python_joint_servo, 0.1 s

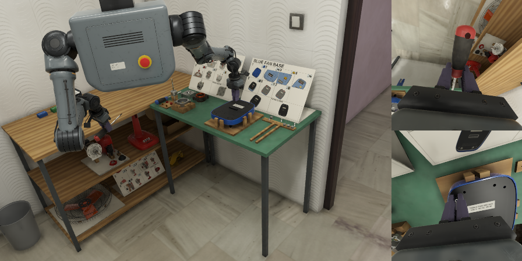R joints 55 7 71 35 70 -37 120, 509 -515 93, -1 0 -100, -85 -52 0, 8. L joints -31 4 7 126 -43 -68 -4, 311 223 144, 37 -11 -92, 67 72 18, 27. Torso joints 603. Base. Camera -1210 -113 933, 86 -7 -51, -14 -98 -11
right.servo_j([0.954, 0.119, 1.234, 0.612, 1.219, -0.645, 2.087])
right.gripper.move(0.008)
left.servo_j([-0.550, 0.071, 0.129, 2.206, -0.747, -1.190, -0.078])
left.gripper.move(0.027)
torso.move(0.603)
base.move(0.000, 0.000, 0.000)

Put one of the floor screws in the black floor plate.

right.servo_j([0.952, 0.118, 1.234, 0.612, 1.214, -0.648, 2.084])
right.gripper.move(0.023)
left.gripper.move(0.000)
